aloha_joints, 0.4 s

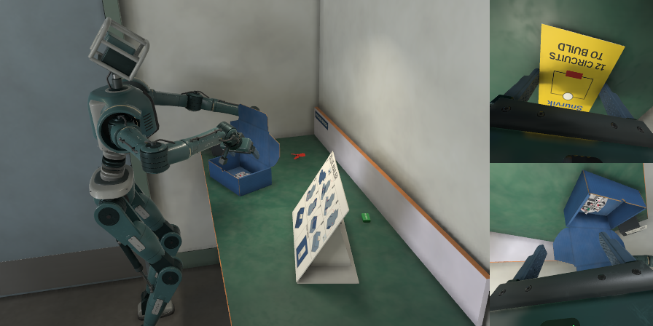R joints 90 70 -92 110 106 -47 -24, 496 -212 227, 38 59 -71, -85 53 -1, 93. L joints 73 24 -85 39 80 -72 17, 632 280 18, 9 1 -100, -1 100 1, 100. Torso joints 409. Base. Camera 289 -1830 944, 11 90 -42, 99 -15 -6
[1.266, 0.421, -1.482, 0.687, 1.390, -1.252, 0.290, 0.91, 1.570, 1.219, -1.599, 1.922, 1.847, -0.812, -0.426, 0.84, 0.409, 0.000, 0.000, 0.000]

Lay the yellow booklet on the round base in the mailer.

[1.305, 0.447, -1.523, 0.737, 1.425, -1.268, 0.316, 0.87, 1.570, 1.220, -1.598, 1.922, 1.847, -0.813, -0.426, 0.84, 0.409, 0.000, 0.000, 0.000]
